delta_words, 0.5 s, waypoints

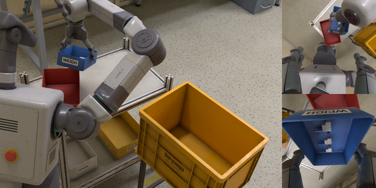R -195 1004 1315, 1 100 4, -96 0 29, 115, tips 0 -66 146, 12 66 147, -12 66 147. L -285 746 1201, 0 100 0, 99 0 -16, 126, tips 0 75 145, 12 -74 147, -12 -74 147. Camera 1879, 5 68 73, 100 -7 0

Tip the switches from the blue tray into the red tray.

R left 31 up 4 near 35 tipnear 12 cw 11 tipleft 5 close 15t500520503i500481503m500482503 L away 1
